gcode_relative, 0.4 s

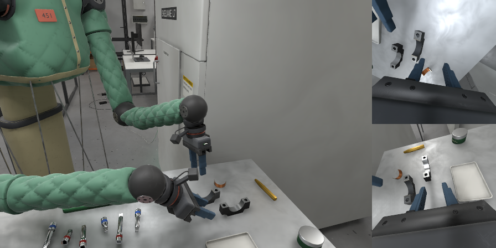R 836 -207 917, 59 52 -62, 66 -75 0, 40. L 758 -66 941, 16 -9 -98, -77 61 -18, 46. Camera 963 -696 1412, -34 84 -42, 92 39 3

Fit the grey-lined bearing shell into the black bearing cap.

T1 G91 G1 X-0.3 Y-0.4 Z0.3
T2 G91 G1 X31.4 Y-43.3 Z-5.0 A-6.9 B13.9 C-4.8 S40.2
